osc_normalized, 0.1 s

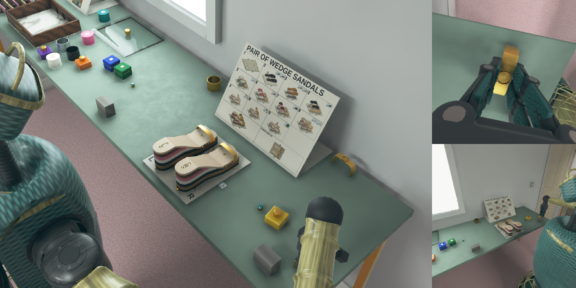R 563 -505 55, 0 1 -100, -100 10 1, 20. Base. Camera -39 -826 1138, 46 54 -70, 76 -65 0

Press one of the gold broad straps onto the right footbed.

[0.001, -0.002, 0.026, -0.004, -0.005, 0.000, 0.83, 0.000, 0.000, 0.000]
